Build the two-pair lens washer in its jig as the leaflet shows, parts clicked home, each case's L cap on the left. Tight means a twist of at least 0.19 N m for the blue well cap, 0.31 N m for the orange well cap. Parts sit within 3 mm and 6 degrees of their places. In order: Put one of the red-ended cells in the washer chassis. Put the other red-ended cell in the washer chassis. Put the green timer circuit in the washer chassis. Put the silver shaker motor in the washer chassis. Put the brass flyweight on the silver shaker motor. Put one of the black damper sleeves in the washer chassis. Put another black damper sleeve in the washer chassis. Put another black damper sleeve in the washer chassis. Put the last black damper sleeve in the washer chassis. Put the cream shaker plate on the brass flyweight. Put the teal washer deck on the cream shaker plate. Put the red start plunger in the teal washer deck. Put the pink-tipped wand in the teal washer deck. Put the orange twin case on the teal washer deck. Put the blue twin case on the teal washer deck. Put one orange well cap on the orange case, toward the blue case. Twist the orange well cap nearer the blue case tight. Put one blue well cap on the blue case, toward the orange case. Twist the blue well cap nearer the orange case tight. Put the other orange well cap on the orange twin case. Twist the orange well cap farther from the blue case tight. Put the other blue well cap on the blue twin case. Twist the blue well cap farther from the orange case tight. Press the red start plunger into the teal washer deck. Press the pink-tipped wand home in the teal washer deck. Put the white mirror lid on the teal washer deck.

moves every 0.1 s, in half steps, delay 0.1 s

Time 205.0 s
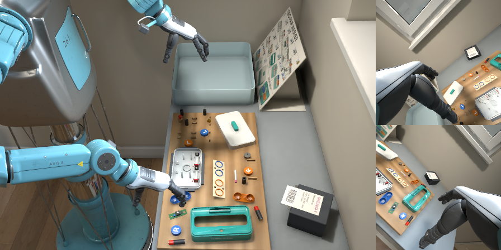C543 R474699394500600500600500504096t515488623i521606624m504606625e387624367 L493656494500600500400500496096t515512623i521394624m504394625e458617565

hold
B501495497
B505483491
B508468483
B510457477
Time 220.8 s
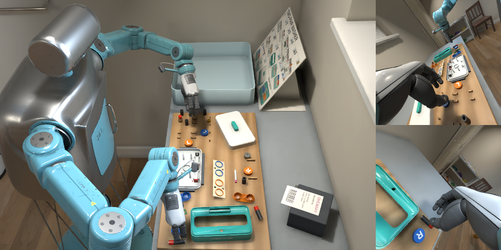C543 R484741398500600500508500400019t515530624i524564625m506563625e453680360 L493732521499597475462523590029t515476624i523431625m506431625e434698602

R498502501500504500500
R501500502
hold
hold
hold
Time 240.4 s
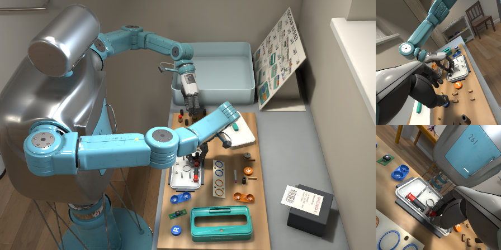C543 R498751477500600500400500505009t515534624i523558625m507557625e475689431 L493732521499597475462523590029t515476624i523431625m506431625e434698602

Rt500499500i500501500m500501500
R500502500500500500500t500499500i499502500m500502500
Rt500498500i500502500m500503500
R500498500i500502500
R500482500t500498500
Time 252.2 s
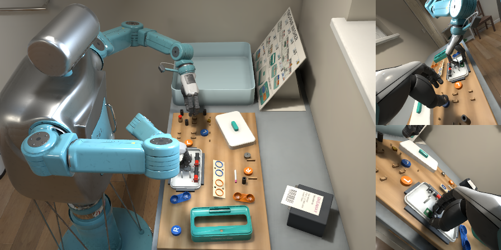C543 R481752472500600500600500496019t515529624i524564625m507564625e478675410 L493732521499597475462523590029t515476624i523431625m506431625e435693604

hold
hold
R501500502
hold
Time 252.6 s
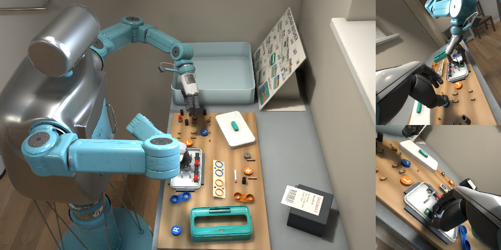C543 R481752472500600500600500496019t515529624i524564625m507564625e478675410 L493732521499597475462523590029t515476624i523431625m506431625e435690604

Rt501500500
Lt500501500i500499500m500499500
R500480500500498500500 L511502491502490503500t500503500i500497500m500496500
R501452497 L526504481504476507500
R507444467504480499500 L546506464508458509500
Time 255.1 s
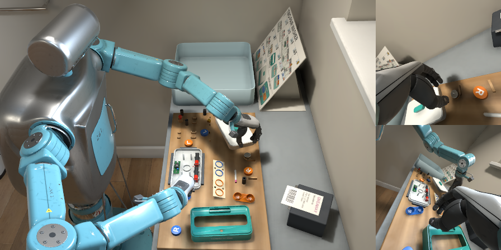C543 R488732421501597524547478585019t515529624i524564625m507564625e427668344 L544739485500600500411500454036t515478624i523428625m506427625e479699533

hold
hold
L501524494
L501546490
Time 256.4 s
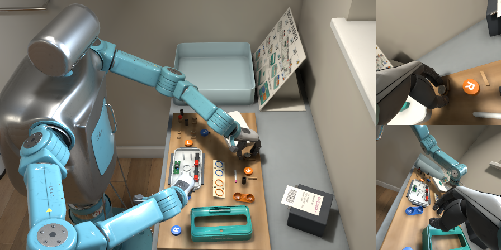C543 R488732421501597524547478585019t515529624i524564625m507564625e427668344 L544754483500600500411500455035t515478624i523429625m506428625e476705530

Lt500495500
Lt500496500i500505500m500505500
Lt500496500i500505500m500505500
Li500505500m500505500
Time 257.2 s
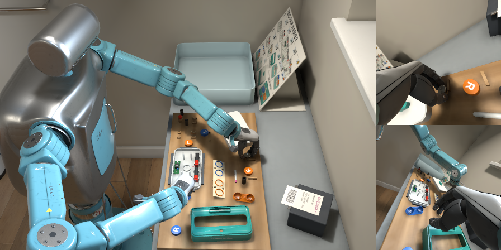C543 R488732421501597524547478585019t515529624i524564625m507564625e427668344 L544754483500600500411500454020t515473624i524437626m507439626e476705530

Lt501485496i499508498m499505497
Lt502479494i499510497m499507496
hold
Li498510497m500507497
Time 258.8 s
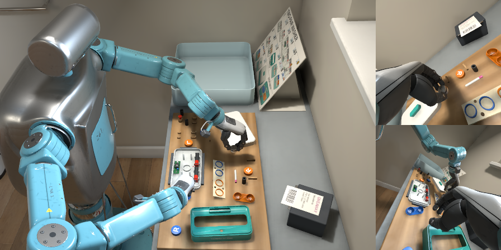C543 R488732421501597525547478585019t515529624i524564625m507564625e427668344 L525741479501600500400501507015t515469624i524438626m506440625e476704549

L391502477499590503500e479504569
L392502476499590503500e481500558
L395502476499588503500e485496546
L402504479498582501500e489496534
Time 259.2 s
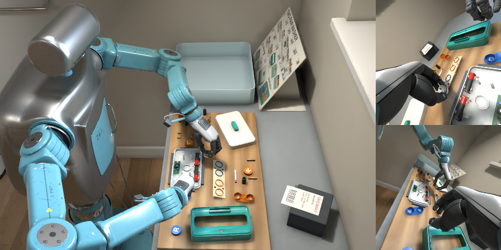C543 R488732421501597525547478585019t515529624i524564625m507564625e427668345 L502741474500600501425500566015t515469624i523438626m506440625e472704562

L421516483498566501500
L445532486499548503500
L471542493499526503500
L491540497
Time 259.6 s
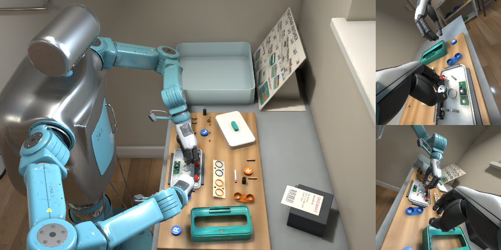C543 R488732421501597524547478585019t515529624i524564625m507564625e427668344 L489746471500600500454500589015t515469624i523438626m506440625e470705565

L498526501
L500508500500500500500
hold
hold
hold
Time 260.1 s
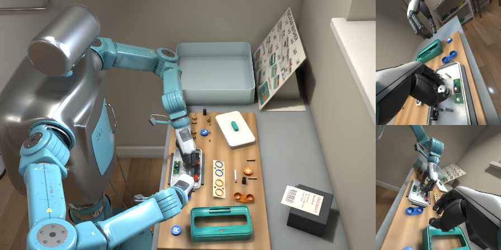C543 R488732421501597524547478585019t515529624i524564625m507564625e427668344 L489750471500600500455500589015t515469624i523438626m506440625e469707565

L502506499498500501500
L502512499499500503500
L502516499499500503500
L500514500
L500510500
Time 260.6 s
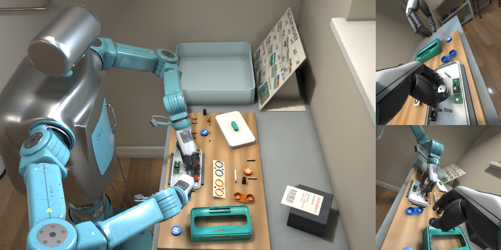C543 R488732421501597524547478585019t515529624i524564625m507564625e427668344 L490752471498600499455500589015t515469624i523438626m506440625e468708565

hold
hold
Lt502481494i499511496m500507497
Lt501493498i500504499m500503499
Lt500501500i500499500m500499500
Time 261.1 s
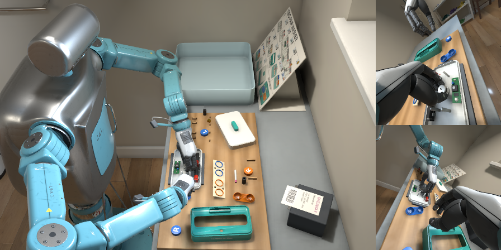C543 R488732421501597524547478585019t515529624i524564625m507564625e427668344 L490753471499600499455500589015t515470624i524439626m506440625e468708565

Lt500501500i499498500
Lt500501500i499498500m500497500
L500500500t500501500i499498500m500497500
L500492500t500504500i500494500m500493501
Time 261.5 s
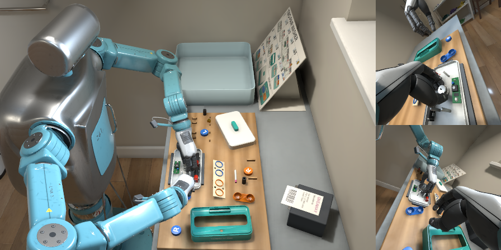C543 R488732421501597524547478585019t515529624i524564625m507564625e427668344 L490753471499600499455500589020t515472624i523436626m506439624e468708565

L500482500t500504500m500492501
L500478500501500497500t500502500i500497500m500495501
L500482500t500495500i500505500m500503500
L500490500t500494500
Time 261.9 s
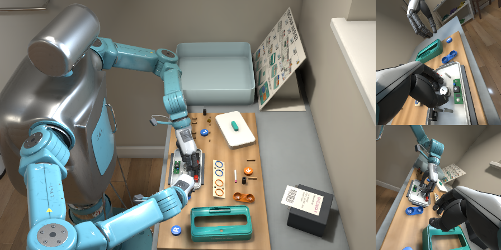C543 R488732421501597524547478585019t515529624i524564625m507564625e427668344 L490749471500600500455500589029t515475624i523431626m506432625e469707565

Lt500494500i500507500m500505500
Lt500495500i500507500m500505500
Lt500495500i500506500m500505500
Lt500496500i500507500m500505500
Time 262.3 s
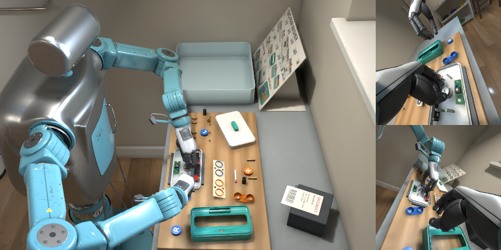C543 R488732421501597524547478585019t515529624i524564625m507564625e427668344 L490749471500600500455500589014t515468624i524440626m506438625e469707565

Lt500495500i500507499m500505500
Lt500495500i500507499m500505500
L500500500502500499500t500495500m500505500
L500508500t500495500m500505500
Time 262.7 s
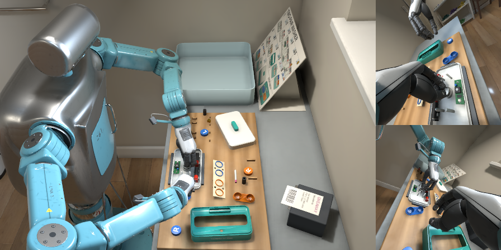C543 R488732421501597524547478585019t515529624i524564625m507564625e427668344 L490749471500600500455500589001t515462625i524448625m506444625e469707565

L500518500t500495500m500504500
L500522500t501493498i499503499m500503498
L498526501t501492497i499503499
L499526503t501491496i499503499m500501499
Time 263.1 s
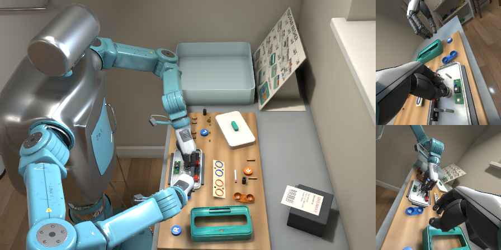C543 R488732421501597524547478585019t515529624i524564625m507564625e427668345 L490750471501600499455501589000t514462625i523450625m506449624e469708565

Lt502489496i500503499m500501499
R502500499 Lt502487495i500503499m500502499
Lt502485495
L498520504
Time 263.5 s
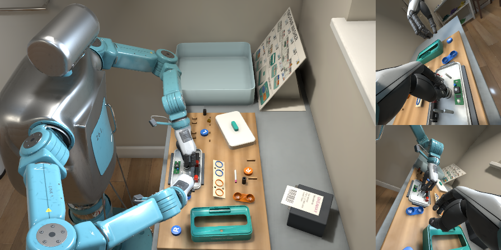C543 R488732421501597524547478585019t515529624i524564625m507564625e427668344 L490750471501600499455501589000t514464625i523452624m506451623e468708565

L498496504t502483495i499504499m500502500
L498470504t502482494m500502499
L502450499t502487495m500502499
L499452498t501491497i499502499e514470500
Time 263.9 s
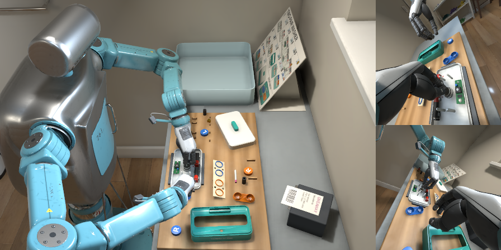C543 R488732421501597524547478585019t515529624i524564625m507564625e427668344 L489745471500600500455500589000t515457623i524453625m506450624e470705565

L500472500t501490496
L501490502t502489496i498504498m499504498
Lt502487495m499505498
L500500500
Lt503486495m500503499
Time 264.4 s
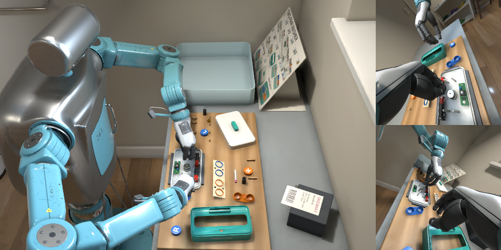C543 R488732421501597524547478585019t515529624i524564625m507564625e427668344 L489741471500600500455500589000t514456623i523452625m506450624e471703565

Lt502493498i500497501m500504498
Lt501514503i501476505m499511484
Lt499534504i498456503m498512466
Lt497549500i493453498m499506457
Lt500541497i493467495m501497469
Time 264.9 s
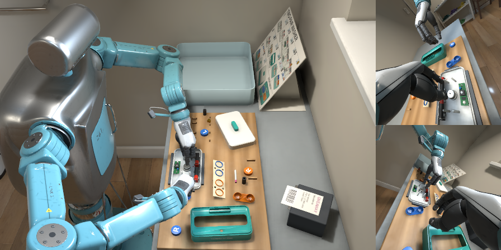C543 R488732421501597524547478585019t515529624i524564625m507564625e427668344 L489741471500600500455500589034t513486628i522412629m504461591e471703565

Lt502527495i495482495m501496486
Lt502512497i497493498m501499496
Li498497499m501499497
hold
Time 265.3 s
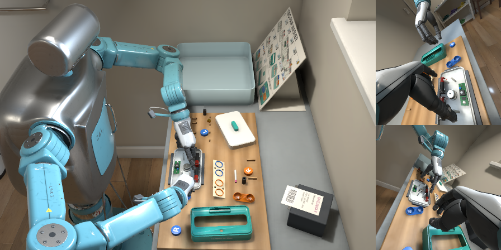C543 R488732421501597524547478585019t515529624i524564625m507564625e427668344 L489741471500600500455500589071t515512623i516394624m506457576e471703565

L501500504500496500500t500492501i499503501
L506500520500484500500t500487501i500508501
L512502540500470500500t500485500i500512502
L518504560500456500500t500488495i500512500
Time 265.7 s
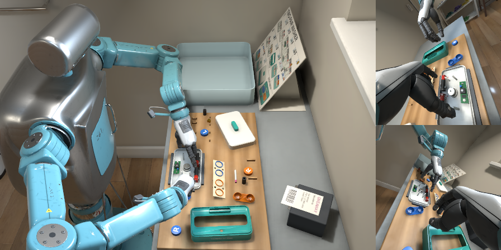C543 R488732421501597525547478585019t515529624i524564625m507564625e427668344 L491741476500600500445500583055t515500624i515403625m506456575e469703568

L523506571500444500500t500489488i500512492
L524506575500440500500t501489484i500511488
L525504577500440500500t501491487i501511484
L523504578500440500500t501489493i501510489
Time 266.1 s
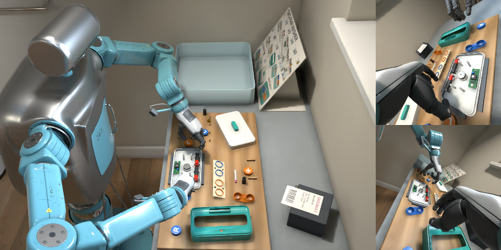C543 R488732421501597525547478585019t515529624i524564625m507564625e427668344 L496742491500600500415500553032t516485609i516419614m506456575e463705577

L522504577500440500500t501489497i501510494
L524506575502442499500t500494499i501509498e484496523
L524506575503442501500t500499499
L524504575501440502500t500501500
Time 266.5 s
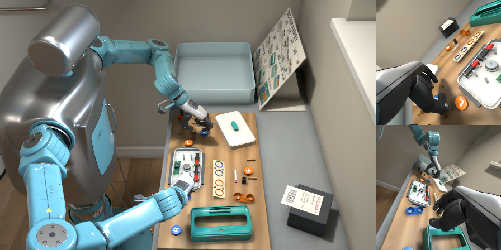C543 R488732421501597524547478585019t515529624i524564625m507564625e427668344 L501743508500600500401500511018t517477606i517431608m506456575e459705582

L525504577500440500500i500502500
L524504575502440499500t500498500
L524506575503442501500t500499499i500502499
L523504571501444502500t500494498i501507498m500500497
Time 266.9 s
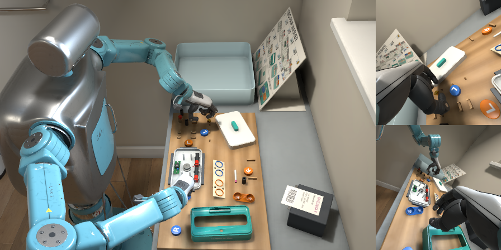C543 R488732421501597524547478585019t515529624i524564625m507564625e427668344 L506744525500600500406500467016t517476606i517433607m506456575e456706585

L519504564500450500500t500499500i500501500m500500499e496496505
L513504549502462499500t500495499i500504499m500500498
L511502534502474499500t500500501i499496501m500500502
L507500517
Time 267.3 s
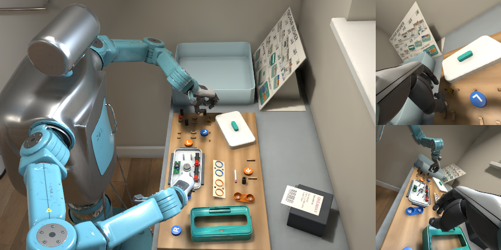C543 R488732421501597524547478585019t515529624i524564625m507564625e427668344 L509745536500600500420500441011t517472605i518436607m506456573e455705585

L503500505500496500500
L500500500
hold
hold
L499504498
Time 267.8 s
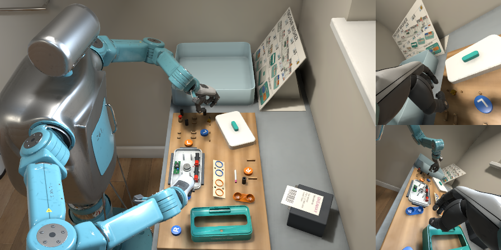C543 R488732421501597524547478585019t515529624i524564625m507564625e427668344 L510745536500600499421500439014t517473606i517432607m506456575e455705585

L503522493
L505544489502502499500
L502554492
L501554497
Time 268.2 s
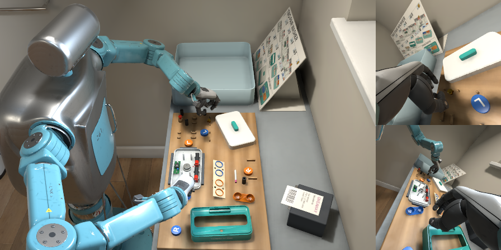C543 R488732421501597524547478585019t515529624i524564625m507564625e427668344 L510751535500600500420500440014t517473606i517432607m506456575e455709584

L500542500
L500528500500500500500
L499514498
hold
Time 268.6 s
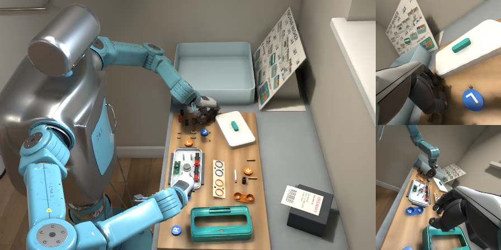C543 R488732421501597524547478585019t515529624i524564625m507564625e427668344 L510759535500600500420500440014t517473606i517432607m506456575e453711583

hold
Lt500497500i500502500
Lt501495500i501505500
hold
Li500505500
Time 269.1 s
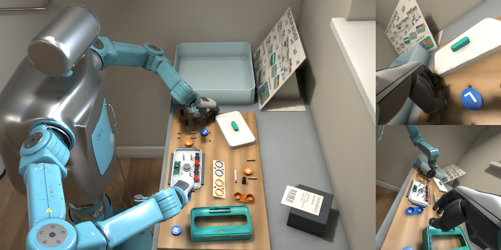C543 R488732421501597524547478585019t515529624i524564625m507564625e427668344 L510759535500600500420500440008t518469606i518436607m506456575e453711583

Li500505500
Lt500499500
Lt500498500i501505500
Lt500497500i501505500
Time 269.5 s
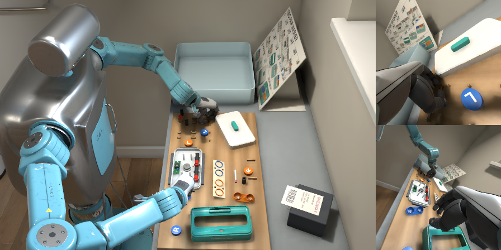C543 R488732421501597524547478585019t515529624i524564625m507564625e427668344 L510759535500600500420500440004t518468606i518441608m506456575e453711583

Lt500500499i500501499m500500499
Lt500498498i500502498m500500497
Lt500497498i500503498
Lt501495498i501504498m500500497
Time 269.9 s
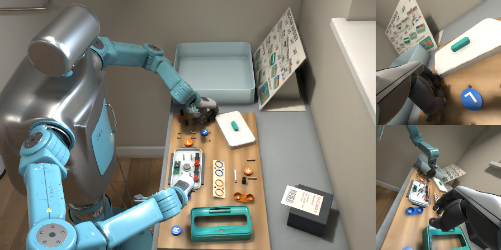C543 R488732421501597524547478585019t515529624i524564625m507564625e427668344 L510759535500600500420500440003t518467606i518442607m506456572e453711583

Lm500500497
Li501505498m500500497
Lt500497499m500500497
Lm500500497
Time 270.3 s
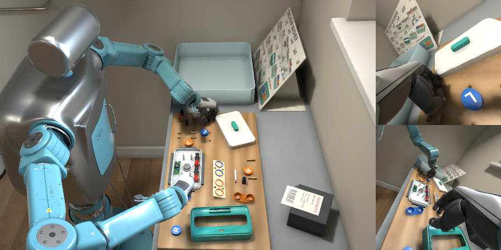C543 R488732421501597524547478585019t515529624i524564625m507564625e427668344 L510759535500600500420500440002t518466606i519442608m507456569e453711583

L500492500
L500482500m500500497
L501464502e511480505
L499450496500504500500m500500497
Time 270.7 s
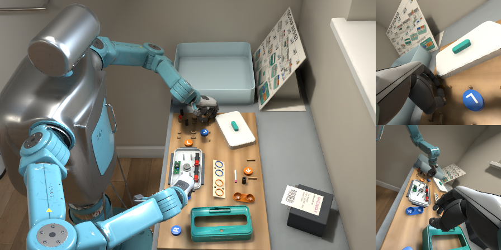C543 R488732421501597524547478585019t515529624i524564625m507564625e427668344 L510755535500600500420500440002t518467606i519442608m507456565e454709584

L491448468500528500500
L478458435501554502500
L472476411501576502500m500499499
L469492396498588501500
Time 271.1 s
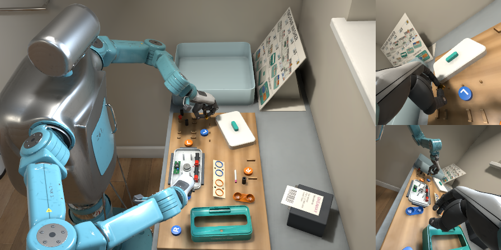C543 R488732421501597524547478585019t515529624i524564625m507564625e427668344 L506746523500600501404500471002t518467606i518442608m507456563e457706584

L467500392498592501500e512494492
L466502391498592501500e517492486
L466500391498592501500e523492480
L466500391498592501500e528494469
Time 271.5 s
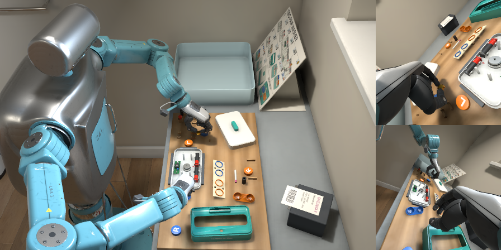C543 R488732421501597524547478585019t515529624i524564625m507564625e427668344 L499746500500600501408499538003t518467606i518442608m507455563e460705580

L467502392498592501500e534494461
L469502396498590501500e538490453
L471502406498580501500
L477504422497566499500
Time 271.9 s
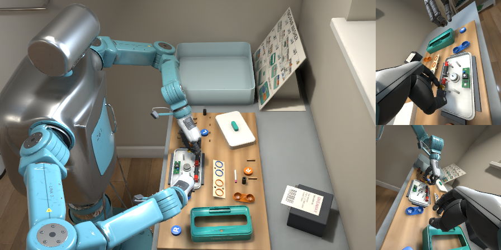C543 R488732421501597524547478585019t515529624i524564625m507564625e427668344 L492747478500600502449499586003t518467606i518442608m507455563e468703570

L486518450497542502500
L494528477498520501500
L497522492
L499508498
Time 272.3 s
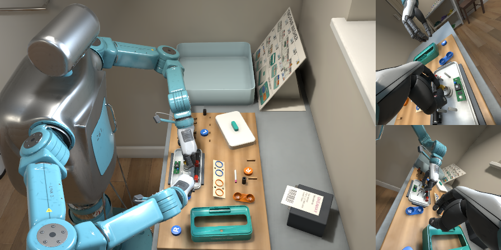C543 R488732421501597524547478585019t515529624i524564625m507564625e427668344 L490751471500600500468500595003t518467606i518442608m507455563e470704565

hold
hold
hold
L500500500507498500500
L502500499516496499500
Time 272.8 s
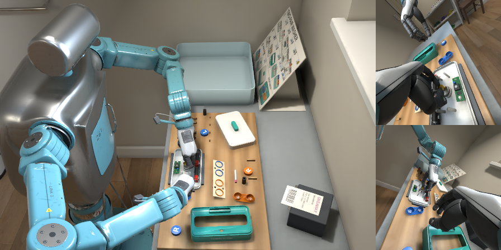C543 R488732421501597524547478585019t515529624i524564625m507564625e427668344 L490751471500600502467498594003t518467606i518442608m507455563e471704564

L502502496519494499500
L502504496518494498500
L502508499
L500512500
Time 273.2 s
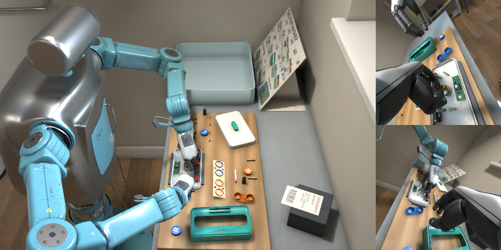C543 R488732421501597524547478585019t515529624i524564625m507564625e427668344 L491752471501599514464488592003t518467606i518442608m507455563e473703559

L500510500
hold
L500502500
Li501504498
Lt501494497i501507497m500500501
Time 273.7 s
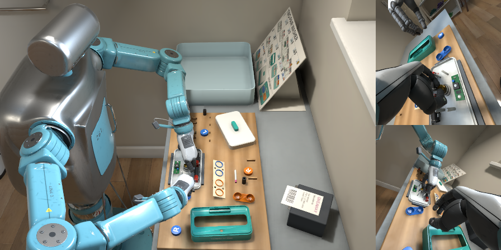C543 R488732421501597524547478585019t515529624i524564625m507564625e427668344 L491753471501599513464488592003t518467606i518442608m507455563e473704559

L500508500t502485492i503514491m500500502
L500516500t503477485i505521484
L500520500t503476484i505522483
L498524501t503474482i506523481m500500499
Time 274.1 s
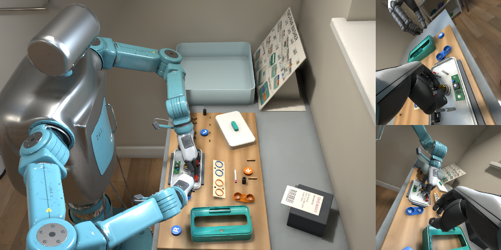C543 R488732421501597524547478585019t515529624i524564625m507564625e427668345 L491753471501599512464489592003t518467606i518442608m507455565e473704559

L498526501
hold
Lm500500499
hold
L499522498
L499512498
